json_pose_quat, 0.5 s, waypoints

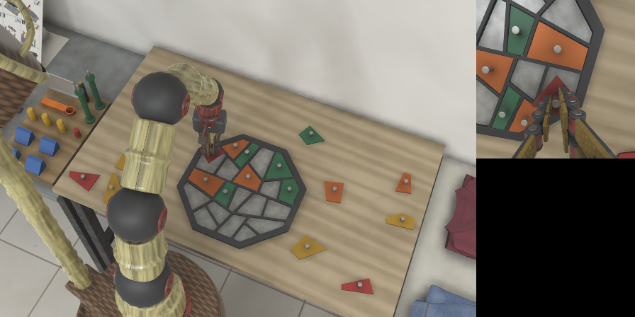R 522 202 79, 0 1 -100, -46 89 1, 11. Base. Camera -194 -435 1550, 42 32 -85, 59 -81 -1
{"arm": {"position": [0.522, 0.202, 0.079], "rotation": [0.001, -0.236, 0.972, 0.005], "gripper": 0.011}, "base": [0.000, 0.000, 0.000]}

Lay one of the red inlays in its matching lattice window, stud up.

{"arm": {"position": [0.542, 0.031, 0.073], "rotation": [0.002, -0.481, 0.877, -0.003], "gripper": 0.000}}
